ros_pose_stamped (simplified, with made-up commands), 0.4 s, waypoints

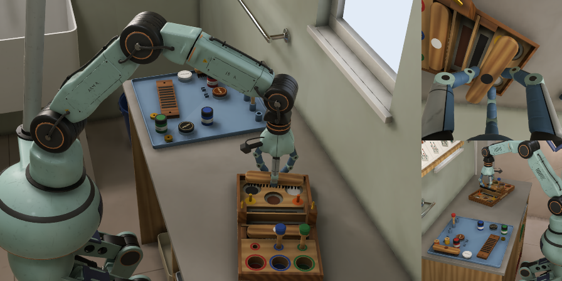R 475 -278 113, 0 1 -100, 40 92 1, 41, tips 0 -32 146, 23 14 146, -23 13 146. Base. Camera -55 -1416 1189, 24 75 -61, 95 -30 0
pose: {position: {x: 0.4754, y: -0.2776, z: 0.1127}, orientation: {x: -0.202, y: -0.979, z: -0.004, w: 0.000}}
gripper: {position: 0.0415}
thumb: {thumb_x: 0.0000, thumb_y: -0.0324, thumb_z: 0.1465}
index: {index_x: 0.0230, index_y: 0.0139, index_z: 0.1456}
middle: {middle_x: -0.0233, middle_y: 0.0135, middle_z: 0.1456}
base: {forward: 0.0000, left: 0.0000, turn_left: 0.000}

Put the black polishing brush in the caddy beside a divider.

pose: {position: {x: 0.4686, y: -0.3131, z: 0.0819}, orientation: {x: -0.163, y: -0.987, z: 0.001, w: -0.003}}
gripper: {position: 0.0262}
thumb: {thumb_x: 0.0000, thumb_y: -0.0206, thumb_z: 0.1432}
index: {index_x: 0.0218, index_y: 0.0064, index_z: 0.1442}
middle: {middle_x: -0.0220, middle_y: 0.0059, middle_z: 0.1442}
base: {forward: -0.0006, left: 0.0000, turn_left: 0.000}
